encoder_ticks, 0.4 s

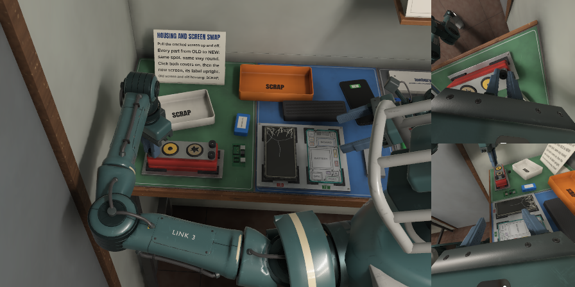R joints 128 47 -122 132 -68 13 -4, 365 4 148, 20 84 -51, 97 -24 -1, 78. L joints 106 71 -97 89 95 -97 149, 455 441 73, 0 0 -100, 76 66 0, 16. Torso joints 286. Base. Camera -308 417 1010, 62 -11 -77, -17 -98 0
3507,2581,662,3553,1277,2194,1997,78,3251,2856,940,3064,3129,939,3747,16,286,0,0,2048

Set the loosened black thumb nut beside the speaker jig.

3507,2580,662,3553,1277,2193,1998,78,3252,2855,945,3062,3129,933,3813,7,286,0,0,2048
